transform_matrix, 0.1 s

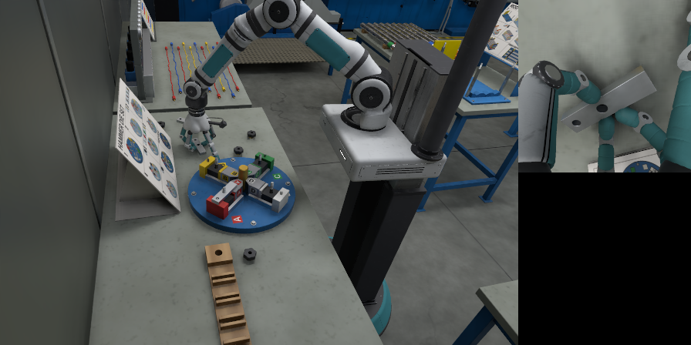R 580 -240 3, -1 1 -100, 95 30 0, 25, tips 0 -20 132, 108 -36 133, 10 18 132, -10 18 132, -109 -35 133. Base. Camera 602 956 835, -17 -76 -62, -98 16 8
matrix: -0.300 0.954 -0.005 0.580 0.954 0.300 0.006 -0.240 0.008 -0.003 -1.000 0.003; gripper: 0.025; thumb: 0.000 -0.020 0.132; index: 0.108 -0.036 0.133; middle: 0.010 0.018 0.132; ring: -0.010 0.018 0.132; little: -0.109 -0.035 0.133
base: 0.000 0.000 0.000

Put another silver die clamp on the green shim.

matrix: -0.300 0.954 -0.005 0.580 0.954 0.300 0.006 -0.240 0.007 -0.003 -1.000 0.013; gripper: 0.009; thumb: 0.000 -0.004 0.120; index: 0.103 -0.034 0.138; middle: 0.003 0.003 0.120; ring: -0.003 0.003 0.121; little: -0.103 -0.033 0.138
